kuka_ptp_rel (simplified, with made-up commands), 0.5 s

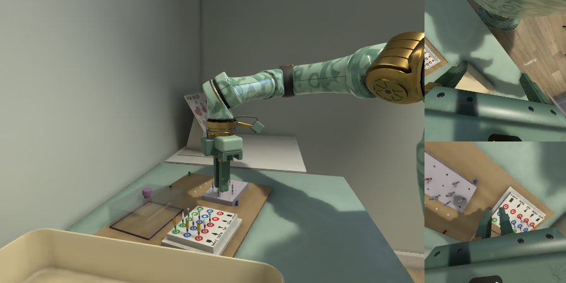R joints -36 85 40 122 116 -103 61, 367 -442 95, 1 0 -100, 0 100 0, 17. L joints 134 13 -81 119 -89 107 -106, 285 1 319, 0 0 -100, 0 100 0, 110. Torso joints 252. Base. Camera 611 65 335, -39 -89 -24, -92 40 0

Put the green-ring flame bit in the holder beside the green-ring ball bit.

R: PTP_REL {A1 -3.72, A2 -19.09, A3 12.00, A4 -1.03, A5 0.84, A6 -14.94, A7 -10.11}
L: PTP_REL {A1 0.09, A2 -0.04, A3 0.07, A4 -0.06, A5 0.05, A6 0.07, A7 -0.02}
